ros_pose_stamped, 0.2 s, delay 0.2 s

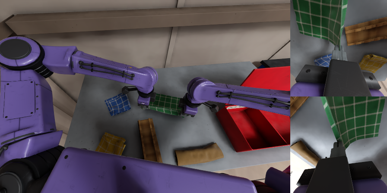R 377 -153 98, 0 0 -100, 100 -9 0, 2. L 383 49 118, 0 0 -100, -100 9 0, 2. Base. Head 9 56. Camera 120 11 601, 55 8 -83, 15 -99 0
right_pose: {position: {x: 0.3773, y: -0.1528, z: 0.0980}, orientation: {x: 0.738, y: 0.675, z: 0.001, w: 0.000}}
right_gripper: {position: 0.0025}
left_pose: {position: {x: 0.3826, y: 0.0489, z: 0.1185}, orientation: {x: -0.676, y: 0.737, z: -0.001, w: 0.001}}
left_gripper: {position: 0.0020}
base: {forward: 0.0000, left: 0.0000, turn_left: 0.000}
head: {pan: 0.151, tilt: 0.978}

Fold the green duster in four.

right_pose: {position: {x: 0.3937, y: -0.1563, z: 0.0904}, orientation: {x: 0.738, y: 0.674, z: -0.023, w: -0.023}}
right_gripper: {position: 0.0018}
left_pose: {position: {x: 0.4070, y: 0.0460, z: 0.1121}, orientation: {x: -0.676, y: 0.737, z: 0.021, w: -0.017}}
left_gripper: {position: 0.0030}
head: {pan: 0.151, tilt: 0.976}
